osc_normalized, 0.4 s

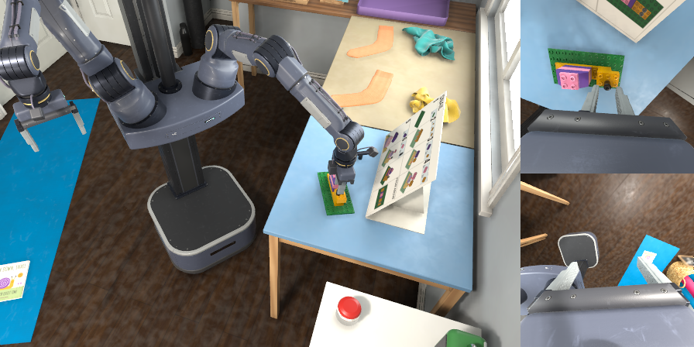R 301 -401 1182, 0 0 -100, 0 -100 0, 110. L 629 304 866, 0 0 -100, 90 -44 0, 30. Base. Camera 1221 -316 1886, -57 32 -75, 51 86 -3

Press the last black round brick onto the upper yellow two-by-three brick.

[0.000, -0.002, -0.001, 0.000, 0.000, 0.000, -1.00, -0.192, 0.341, 0.083, 0.002, -0.002, -0.019, 0.26, 0.000, 0.000, 0.000]
